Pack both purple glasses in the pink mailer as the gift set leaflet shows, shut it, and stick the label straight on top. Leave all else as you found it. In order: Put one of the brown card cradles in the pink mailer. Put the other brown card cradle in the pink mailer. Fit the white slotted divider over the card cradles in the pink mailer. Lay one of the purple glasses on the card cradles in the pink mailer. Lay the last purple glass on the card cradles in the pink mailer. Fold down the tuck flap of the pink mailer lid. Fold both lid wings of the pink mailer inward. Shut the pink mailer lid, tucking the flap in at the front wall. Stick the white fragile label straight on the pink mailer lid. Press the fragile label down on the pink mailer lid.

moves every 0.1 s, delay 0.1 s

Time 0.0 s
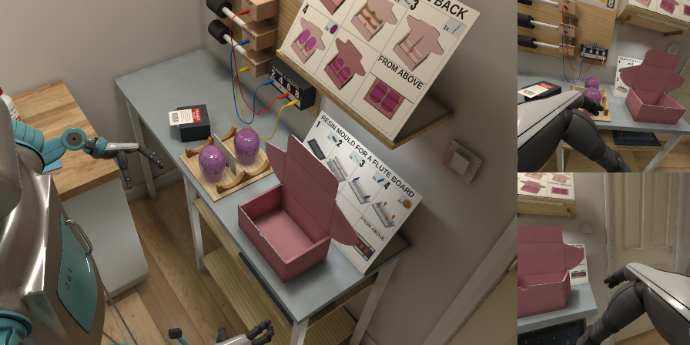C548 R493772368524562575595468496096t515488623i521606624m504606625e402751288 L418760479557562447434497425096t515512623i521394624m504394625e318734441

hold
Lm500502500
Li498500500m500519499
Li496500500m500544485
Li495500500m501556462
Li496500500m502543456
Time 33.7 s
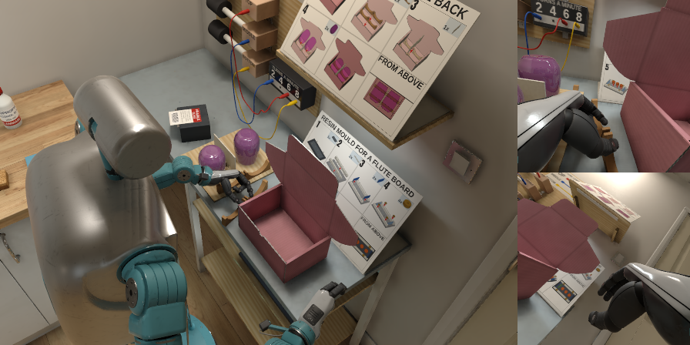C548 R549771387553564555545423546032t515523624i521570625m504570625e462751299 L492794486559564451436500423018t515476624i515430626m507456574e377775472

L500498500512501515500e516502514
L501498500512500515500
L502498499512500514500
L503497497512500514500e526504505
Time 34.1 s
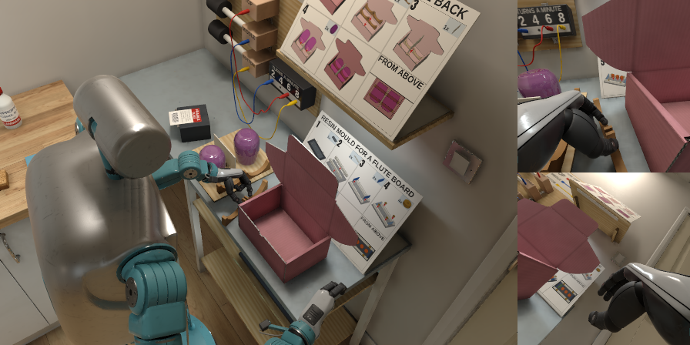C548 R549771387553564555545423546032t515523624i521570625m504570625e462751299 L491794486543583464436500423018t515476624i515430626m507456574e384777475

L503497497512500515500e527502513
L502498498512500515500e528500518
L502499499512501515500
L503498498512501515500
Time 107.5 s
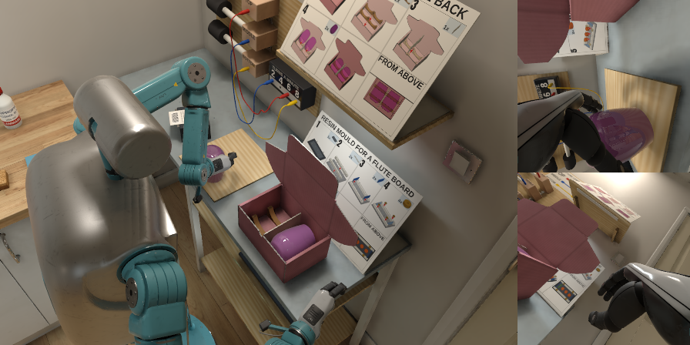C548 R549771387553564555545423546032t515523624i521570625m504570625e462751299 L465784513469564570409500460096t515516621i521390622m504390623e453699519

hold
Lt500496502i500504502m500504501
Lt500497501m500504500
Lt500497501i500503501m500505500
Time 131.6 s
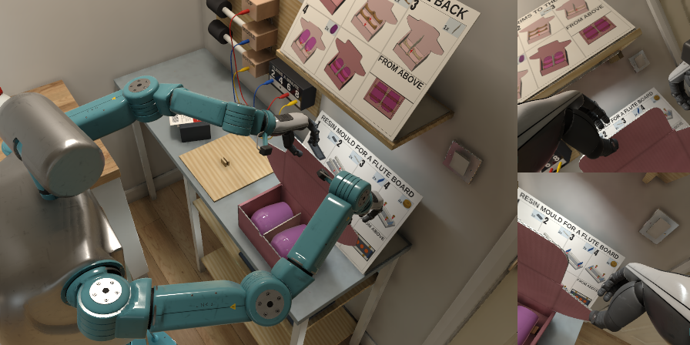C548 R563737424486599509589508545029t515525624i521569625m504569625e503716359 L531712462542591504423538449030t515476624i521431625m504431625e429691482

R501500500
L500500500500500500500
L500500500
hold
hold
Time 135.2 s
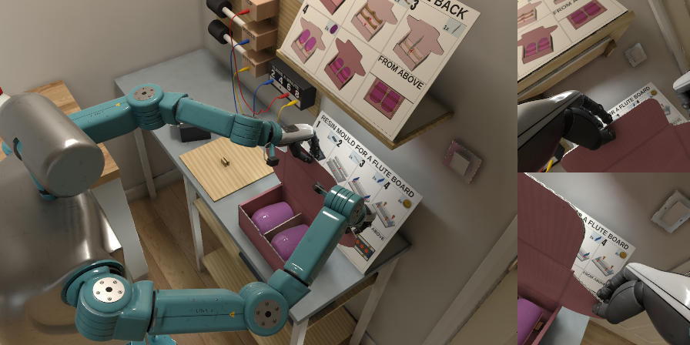C548 R561749424486599508589509544000t516537624i523549625m504551625e502724357 L536721462542591503423537448000t518462624i528450625m504450625e431696480

Ri497484492 Li494515493
Ri497483492
hold
hold
L493502497504499494500
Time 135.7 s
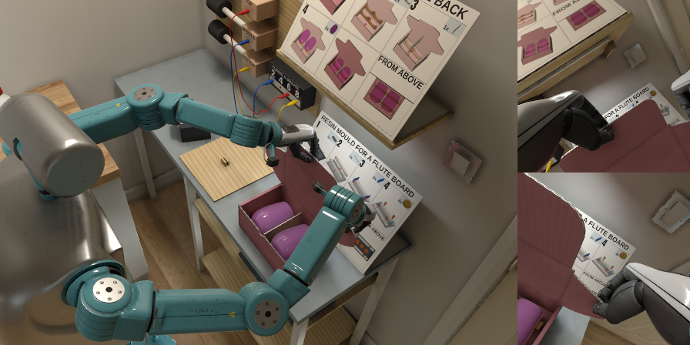C548 R561749425486599509589509545000t515538624i521549625m505551625e502724357 L536721461542591503423537449000t515461623i517448625m503449625e431695480

L486504492508499488500
L483507490510500485500
L483509490510500485500
L484513490510500485500
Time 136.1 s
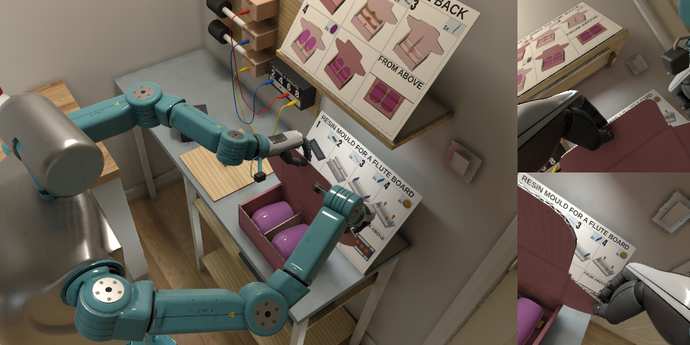C548 R561749425486599509589509545000t515537624i521548625m505552625e502724357 L531721458557581513431556454000t515460623i517448625m503449625e428698485

L485516491510500485500e497515506
Rt504526489i498486493 L487520492510500485500t502478491i503517492m502510495e499517502
L489523493510499485500e501520498
L491526494510499486500
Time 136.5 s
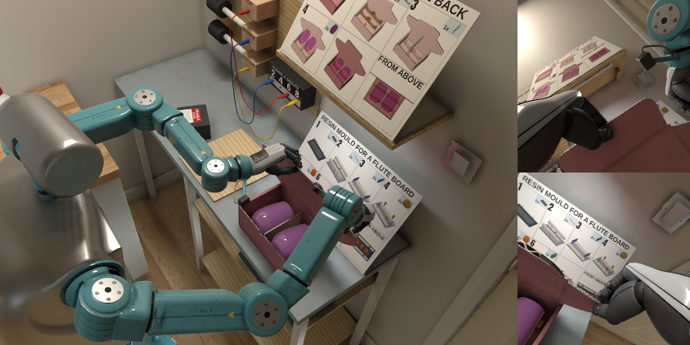C548 R561749425486599509589509545000t515536624i521548625m505552625e502724357 L525724454574562524447577464000t515458623i517447625m503447626e427704488

L493528495510500486500
L494528497510500486500
L495527498510499486500
L498526499510499485500
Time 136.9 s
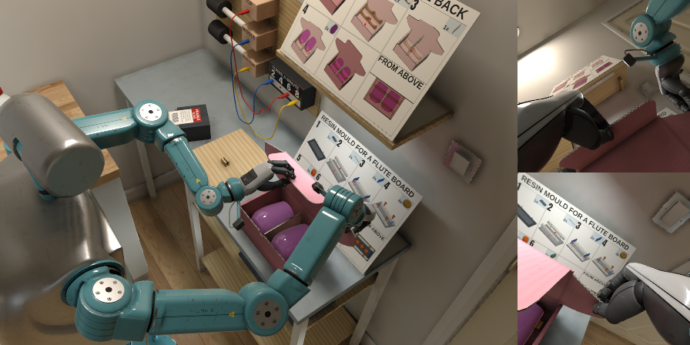C548 R561749425486599509589509545000t516538624i522549625m505551625e502724357 L522733452586541532466591477000t515461624i517449624m504448626e428713486

L500525500510500485500
L501525501510500485500e499532482
Ri497483492 L502525502510500485500t502476489m501511494e497536480
L503524503509500486500e496536477
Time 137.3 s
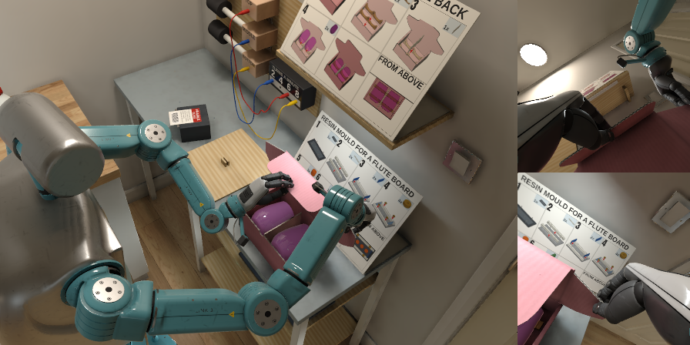C548 R561749425486599509589509544000t516538624i522550625m505551625e502724357 L522741452592514537488599491000t514462624i517450624m504448626e428725479

L504521503508500489500i502514494e496531476
L503515502504500494500e497519483
R500500500 L502509501501500499500
hold
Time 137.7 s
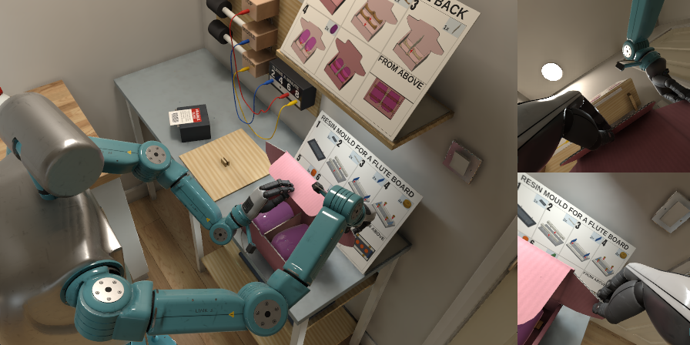C548 R561749425486599509589509544000t516538624i523549625m505551625e502724357 L523745453593496537504600502000t514462624i517449624m506447626e427736470

Lm499513493
Lt501481492i503512495m499511495
L500505501t501493498i501504499m500504499
L499505501t501501500i499500500m501500500e497504504
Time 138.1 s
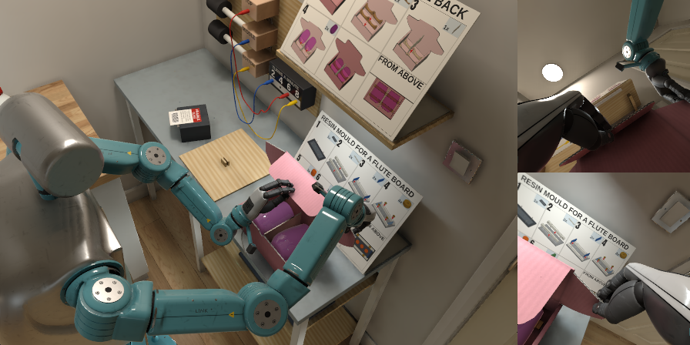C548 R561749425486599509589509544000t516538624i523550625m505551625e502724357 L523745452593496537504600502000t513462624i518449625m504446626e427737470

Lt500501500i497499500m501499500
L499504500t500502499i499499499m501498499
L490502497i499499499m501498499e494504508
L480501492499499502500t501505500i499494499m501494499e489508515
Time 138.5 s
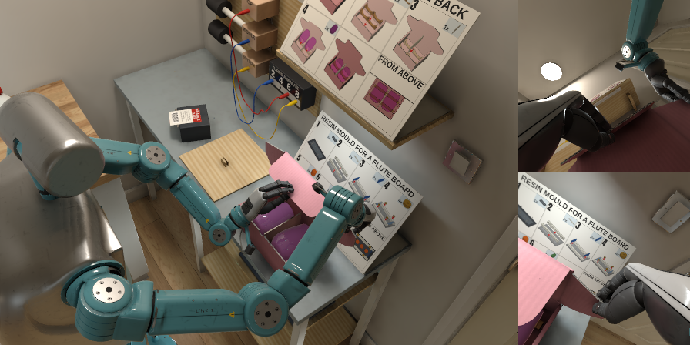C548 R561749425486599509589509544000t516538624i523549625m505551625e502724357 L522746452593497537502600501005t514465624i517446625m505443626e426738471

L473495487496497505500t501510501i500487500m500490500e487509518
Rt504525489 L472488484492495508500i501488500m499490499
L475482486490494510500t500506500i503491501m499494500
L480482489489494512500
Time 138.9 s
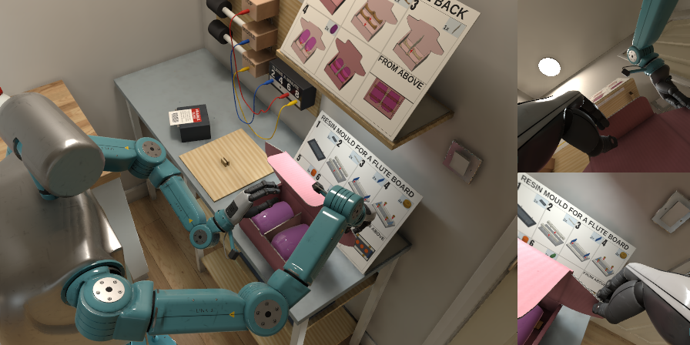C548 R561749425486599509589509545000t516537624i523549625m505551625e502724357 L511744447591509541494600493024t515473625i518435625m505433625e422741477

L484483494489494513500i503498501
L487484498489494514500
L490485502489494514500e503494502
L492486504489495513500e504493501
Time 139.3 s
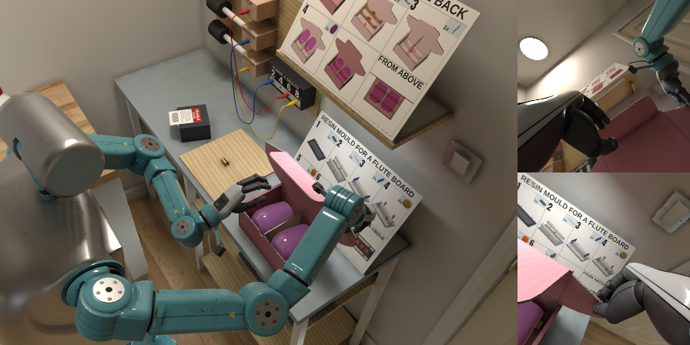C548 R561749425486599509589509545000t516537624i523549625m505551625e502724357 L504737445583533545476594475028t515475624i521432626m505432626e421740480

L494486506489495513500e503493501
L495487509489495514500
L496488512489496514500
L497489514489496514500
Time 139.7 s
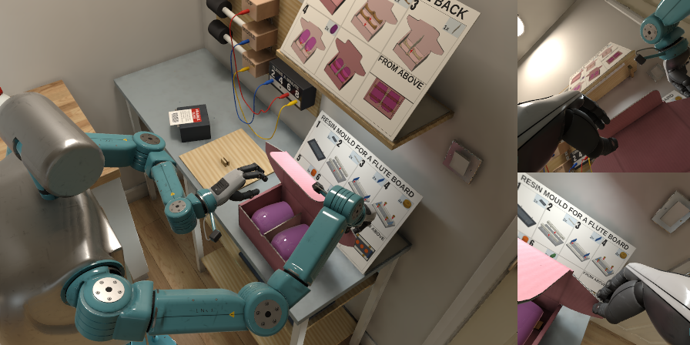C548 R561749425486599509589509544000t516537624i523549625m505551625e502724357 L501733448570556543460582458028t515475624i521432626m505432626e422737480

L498489517489496514500
L499489519488496514500e504489504
L500490522488496514500e504484508
L501490524488497513500e502485509
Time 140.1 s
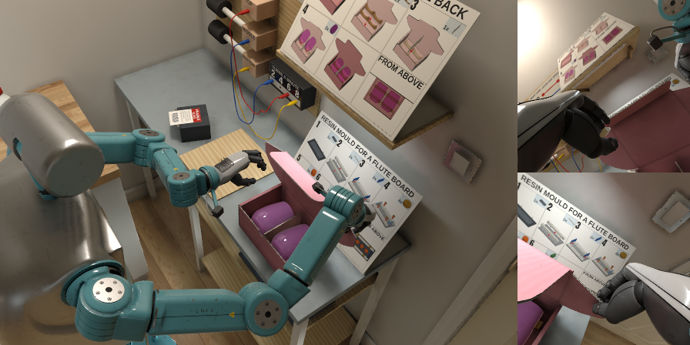C548 R561749425486599509589509545000t516537624i523549625m505551625e502724357 L500729455554576535447563443028t515475624i521432626m505432626e423734482

L502492527488498513500
L502494530487499513500
L504496534487499513500e496489513
Rt505525488i496483491 L506499538487500512500e494481520
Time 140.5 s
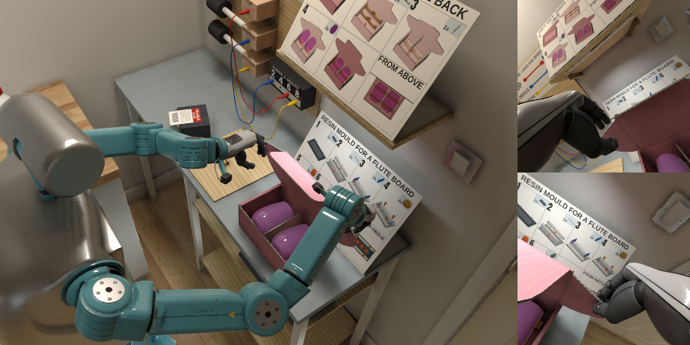C548 R561749425486599509589509544000t516537624i523549625m505551625e502724357 L500727465539589523440543433028t515475624i521432626m505432626e423729485

L510504542487502512500e490475526
L512509545487504512500e488472527
L515514546486505511500e490477520
L518519545487505511500e497485508
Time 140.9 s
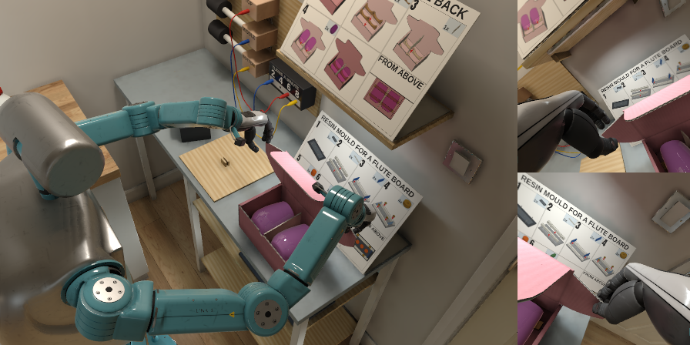C548 R561749425486599509589509545000t516538624i522549625m505551625e502724357 L503729481521598504432518429028t515475624i521432626m505432626e419719495

L520524540489506511500
L519527532491506509500
L513528518495503505500
L506526506498501502500
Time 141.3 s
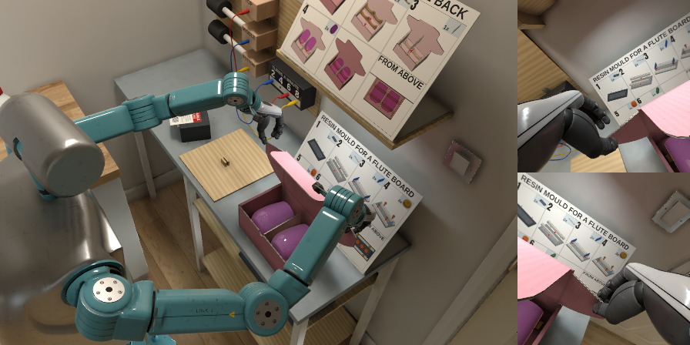C548 R561749425486599509589509545000t516538623i522549625m505551625e502724357 L511739499504599484425492434028t515475624i521432626m505432626e421714495

L502524498
L501521497
L500513498
hold
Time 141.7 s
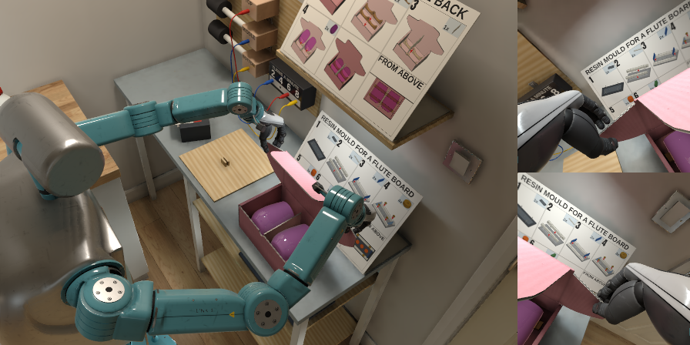C548 R561749425486599509589509545000t516538623i522549625m505551625e502724357 L512749498503599483425491434028t515475624i521432626m505432626e421718493

hold
L500500500t500497500i500504500m499504500
Lt500495500i500506500m499506500
Li500506499
Lt500496500i500507499m500506499
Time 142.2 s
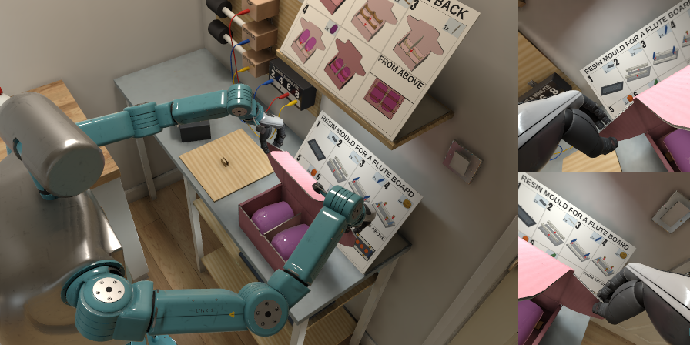C548 R561749425486599509589509545000t516538623i522549625m505551625e502724357 L512749498503599483425491434023t515472624i521435626m504435626e421719493

Lt500496500i500506500m500506500
Lt500496500m500506500
Lt500496500i500504500m500505500
Lt500496500i500506500m500506500
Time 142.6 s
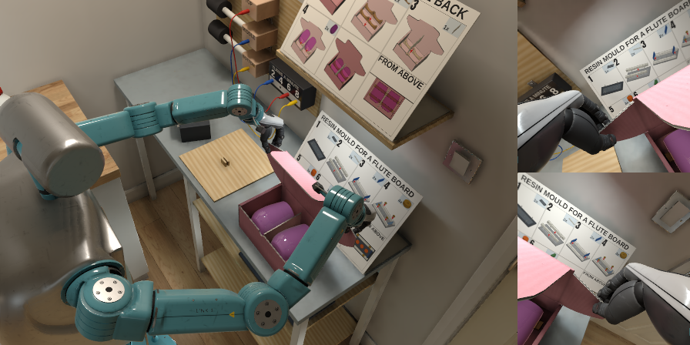C548 R561749425486599509589509545000t516538623i522549625m505551625e502724357 L512749498503599483425491434012t515468624i521441625m504441626e421718493

Lt500496500m500506500
Lt500496500i500505500m500501500
Lt500495500
Lt500496498i500503498m501503498
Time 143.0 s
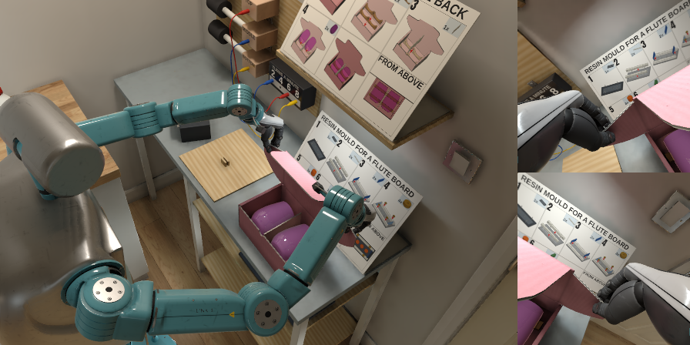C548 R561749425486599509589509545000t516538623i522549625m505551625e502724357 L512749498503599484425491434002t515464625i521447626m504447626e421718493

Lt501492497i499506497m501506497
Lt501489495i499509496m501508497
hold
Lm500506498
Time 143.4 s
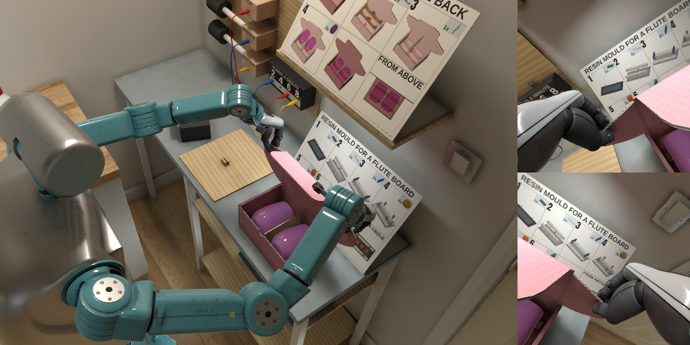C548 R561749425486599509589509545000t516538623i522549625m505551625e502724357 L512749498503599483425491434000t515462624i521449625m505448625e421719493

Li500507497m500505498
Lt502488496
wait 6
R495500497500506503500t505522491i498485493m500494497 L496499496498494501500
R490500495500513505500t504520492i498487494 L492499492495487502500
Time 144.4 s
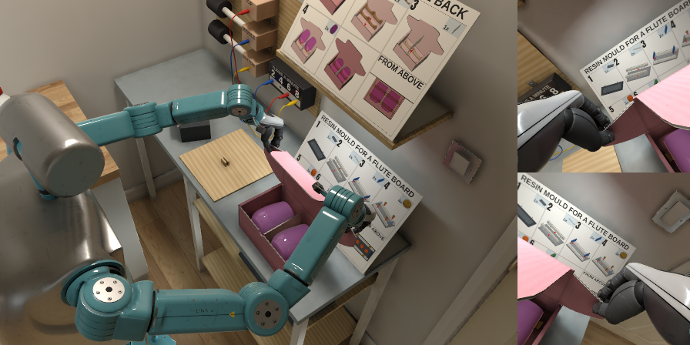C548 R561749425485599509589509544000t516538623i522549625m505551625e502724357 L512749498503599483426491434000t515463624i522450625m504448626e421719493

R487500494501516506500t504518493i499488495m500495498 L490499490493484501500
R486500494503517507500t505517494i500489496 L490499488492483500500
R484501496505516508500t504516494m500496498 L490500486491484498500
R483501497507515507500t504515494 L491500484491485496500
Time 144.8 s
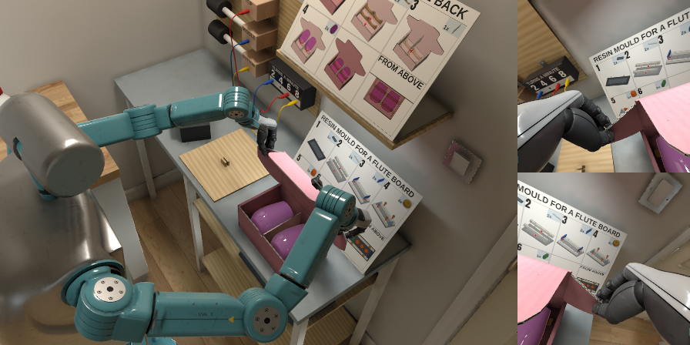C548 R556749422479597516596517522000t516537624i523550626m504551625e502726355 L507749494507597475443483419000t515463624i522449625m504448626e420721493

R482501498508515507500t504515495m500497499 L492500484491485495500e493512503
R482501499509515506500t503515495i498489496 L493500484491485494500e492512503
R482502501510514505500m500499500 L494501483492485492500e492511504
R483502502510514504500t502515495m500500501 L495501483492486491500e491510505
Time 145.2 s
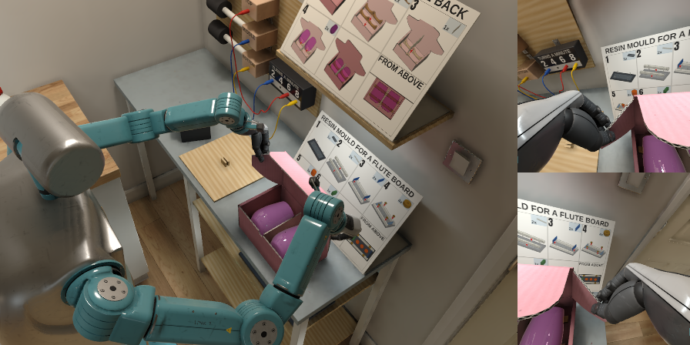C548 R549749421477592532597523503000t518536624i521550626m504549624e500732351 L504749488521592466461477411000t516463624i522448625m504450625e417726495

R483503503510514503500i499490496m500501501 L496502482493486491500m500501499e493511502
R483503504510514502500 L497502482494485491500
R483503505510515501500t500515495m500498498 L498502481495485491500
R483503506510515501500e492515496 L499503482496485492500e501518487
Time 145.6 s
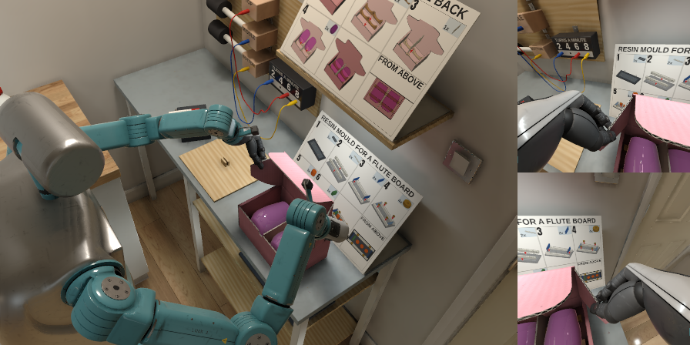C548 R543750423483585550595527485000t520535625i522551626m504549625e497739347 L503750482540585466478473406000t518463624i522447626m504450624e414731496

R483504508509515500500 L500503482496484492500
R483505509508515499500 L501504481497484492500t497487495m500501500
R483507508509515498500t496516494i498490496 L500506481499485491500
R482510506510513496500 L498509482500487490500
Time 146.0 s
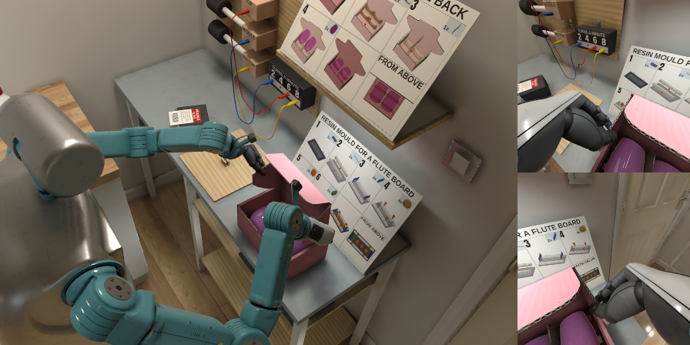C548 R537751425499579562589528466000t521534625i522551626m504548623e493745346 L503751476557579475498471404001t519464624i522446626m504449624e415737490

R482514502510510493500 L494514483503490487500
R482518498511506489500t495517494i500491497 L491518484506494485500t495486495m500501500
R483522495511504487500 L489521486508496484500
R485524495511503486500 L490523487508497484500
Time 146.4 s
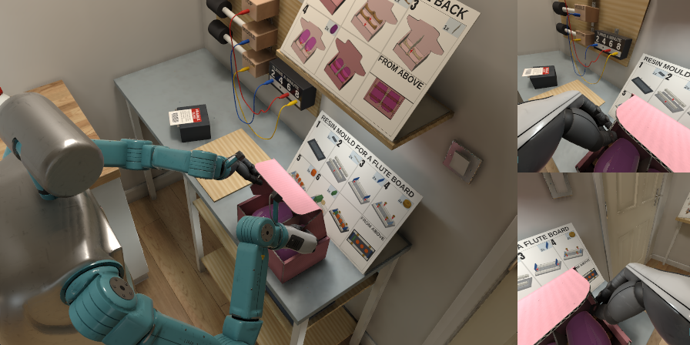C548 R531756424519568571587522456001t520533625i521551626m504548624e486754342 L500756471573568490508478403002t518464624i522446626m504449625e412746486

R487524495511502486500e471519470 L491524489509498484500e480520499
R488524496511502486500e471517473 L492524490509498485500
R490523497511501487500t495517494 L493523491508498486500
R491521499509501489500 L494521492507499487500
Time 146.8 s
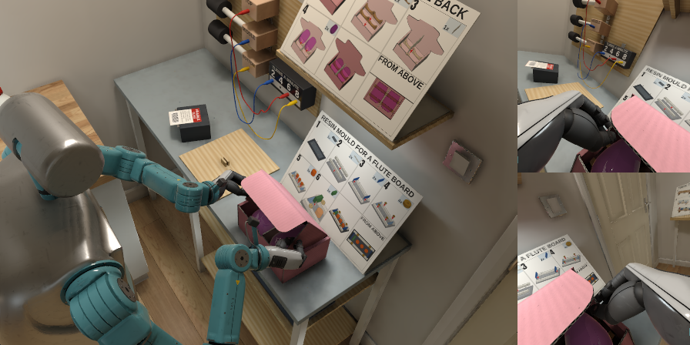C548 R527765422535551578588511453001t518534625i521551626m504549624e474763331 L496765467586551503510489401001t517464624i522446626m504449625e404754485

R493513500505500493500 L497513494504500492500
R496506502
R498502503501498499500
hold
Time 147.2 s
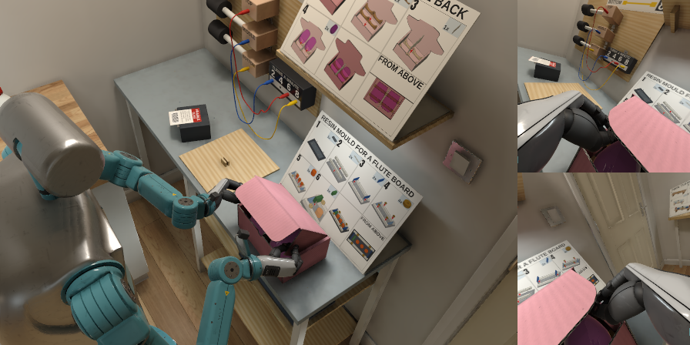C548 R525768421541543581587507452001t517534624i521551626m504549624e466767327 L495769466590542508511493401001t517464624i522446626m504448625e401759483

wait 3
R499501502t495516495m500497499
hold
hold
Rt496513496i499493498m501498499 Lt497490497i499508497
Rt498505498i500497499m500499499 Lt499496499i499503499m500501500
Rt500499500i500501500m500501500 Lt500501500i500499500m500499500
Rt500499500 Lt500501500i500499500m500498500
Rt500499499i500502500m500503500 Lt500502500i501498500m500497500
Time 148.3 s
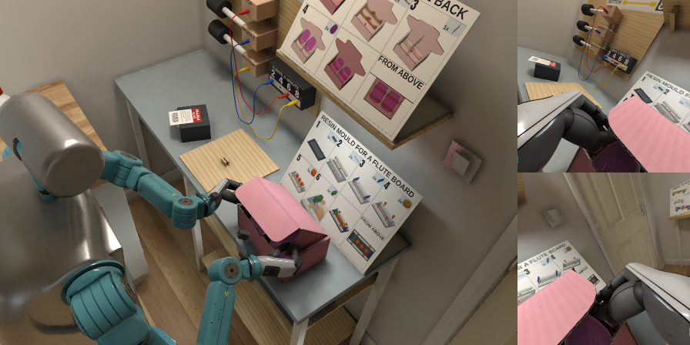C548 R525769421541542581588507452002t518533625i521551626m504549624e466767327 L495769466591542507511493401003t517465624i521445626m504448625e401759483

Rt499499499i500506501m500503500 Lt500502500i500498500m500497500
Rt499497499i500507500m500507500 Lt500505500i500494500m500494500
Rt497491499i500517498m500514501 Lt499510500i500487499m500487500
Ri500520497m500514501 Lt499507500i499487499m500489500
